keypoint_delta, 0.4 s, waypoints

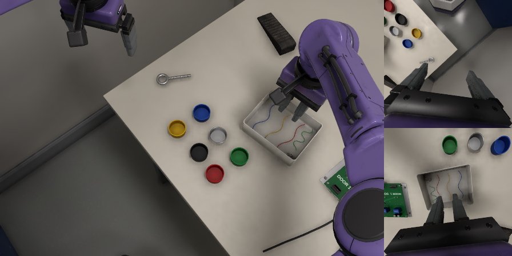R 203 758 349, -8 99 -10, -76 1 65, 24. L -170 634 438, 0 100 0, -96 0 28, 94. Camera 841, -1 93 38, 100 1 0

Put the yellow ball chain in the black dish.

R500506502491501509507501497 L500500499
